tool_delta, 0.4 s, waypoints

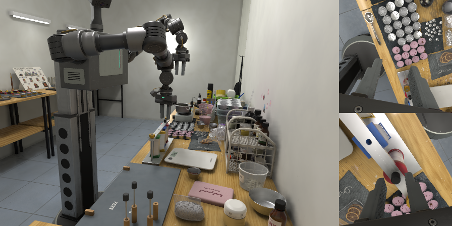R -12 306 1168, 0 100 1, -83 -1 56, 29. L 68 91 1442, 0 100 0, 74 0 -67, 40. Base. Camera 461, 1 24 97, 100 -4 0

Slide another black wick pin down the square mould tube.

R635429461 L500500500 B500500500
